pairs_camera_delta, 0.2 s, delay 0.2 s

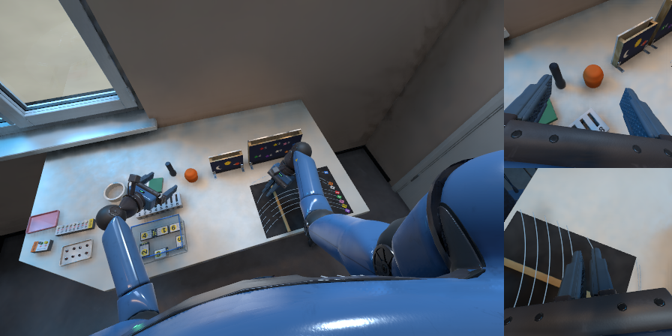R 65 99 922, -54 71 45, -70 -67 23, 12. L -338 56 829, 30 -39 87, 88 46 -10, 94. Base. Head -16 57. Camera 894, 0 -54 -84

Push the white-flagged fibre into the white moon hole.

R: position x=+5 y=-30 z=+18 rotation rx=-2.0 ry=+8.1 rz=+6.7 grip=+3 | L: position x=+0 y=+0 z=+0 | base forward=+0 left=+0 turn_left=+0.0 | head pan=+0.1 tilt=+0.0
